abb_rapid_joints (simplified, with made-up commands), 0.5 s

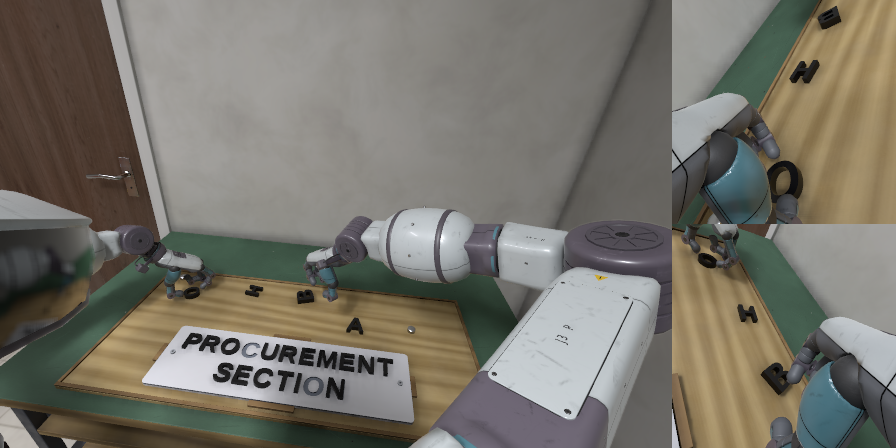R joints 130 55 -121 110 80 -38 26, 719 -198 119, 0 0 -100, 83 56 0, 27, tips 24 25 133, 25 91 135, 9 54 93. L joints 99 49 -91 84 98 -46 -26, 815 219 20, 0 1 -100, -59 81 0, 30, tips 24 -24 134, 24 -93 135, 9 -55 92. Torso joints 497. Base. Camera 28 -204 689, 89 -4 -46, -2 -100 5
T_ROB_R: MoveAbsJ [130.0,55.0,-120.8,109.6,79.9,-37.8,26.0], v10, fine, tool0;
T_ROB_R: g_MoveTo 27.2;
T_ROB_R: Set_thumb [24.1,24.9,133.4];
T_ROB_R: Set_index [25.1,90.7,135.3];
T_ROB_R: Set_middle [8.7,54.4,92.6];
T_ROB_L: MoveAbsJ [99.4,48.6,-90.5,83.6,98.4,-45.9,-25.5], v10, fine, tool0;
T_ROB_L: g_MoveTo 29.7;
T_ROB_L: Set_thumb [24.4,-23.7,133.6];
T_ROB_L: Set_index [24.3,-93.0,135.1];
T_ROB_L: Set_middle [8.7,-54.6,92.4];
Set_torso [497.3];
Set_base [0.0,0.0,0.0];

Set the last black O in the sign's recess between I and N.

T_ROB_R: g_MoveTo 27.4;
T_ROB_R: Set_thumb [24.1,24.8,133.4];
T_ROB_R: Set_index [25.1,90.5,135.3];
T_ROB_R: Set_middle [8.7,54.2,92.6];
T_ROB_L: MoveAbsJ [99.1,48.6,-90.5,83.5,98.3,-45.7,-25.6], v10, fine, tool0;
T_ROB_L: g_MoveTo 23.2;
T_ROB_L: Set_thumb [24.4,-28.7,133.6];
T_ROB_L: Set_index [25.3,-88.0,135.1];
T_ROB_L: Set_middle [8.7,-54.0,92.3];
Set_base [0.0,-0.1,0.0];
